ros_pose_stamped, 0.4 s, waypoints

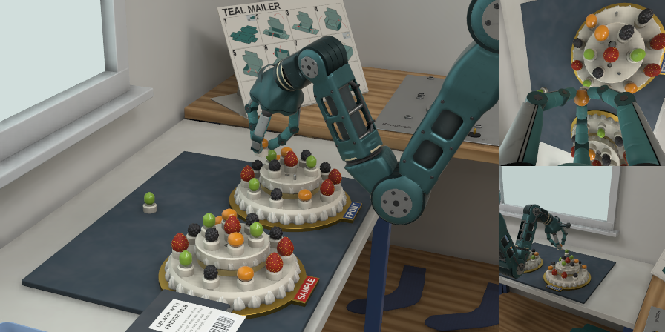R 491 35 169, 34 -8 -94, -91 23 -35, 21, tips 0 -19 152, 16 9 152, -16 9 152. Base. Camera -253 1100 684, 54 -74 -40, -81 -59 1
pose: {position: {x: 0.4915, y: 0.0352, z: 0.1690}, orientation: {x: -0.603, y: 0.778, z: -0.138, w: 0.113}}
gripper: {position: 0.0209}
thumb: {thumb_x: 0.0000, thumb_y: -0.0187, thumb_z: 0.1517}
index: {index_x: 0.0162, index_y: 0.0093, index_z: 0.1517}
middle: {middle_x: -0.0163, middle_y: 0.0094, middle_z: 0.1516}
base: {forward: 0.0000, left: 0.0000, turn_left: 0.000}

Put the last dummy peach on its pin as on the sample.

pose: {position: {x: 0.4458, y: -0.0108, z: 0.1410}, orientation: {x: -0.595, y: 0.784, z: -0.139, w: 0.106}}
gripper: {position: 0.0064}
thumb: {thumb_x: 0.0000, thumb_y: -0.0105, thumb_z: 0.1477}
index: {index_x: 0.0051, index_y: 0.0029, index_z: 0.1459}
middle: {middle_x: -0.0052, middle_y: 0.0030, middle_z: 0.1458}
base: {forward: -0.0001, left: 0.0000, turn_left: 0.000}
